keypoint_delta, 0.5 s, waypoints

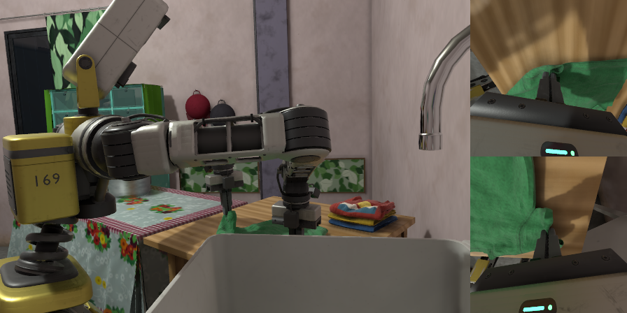R 137 358 914, 0 100 5, 87 3 -48, 3. L -40 317 1182, 5 100 -1, 92 -4 40, 2. Base. Camera 400, -1 12 99, 100 5 0

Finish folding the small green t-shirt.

R500500500504501498496500502 L480491499498499495503500511 B500500500
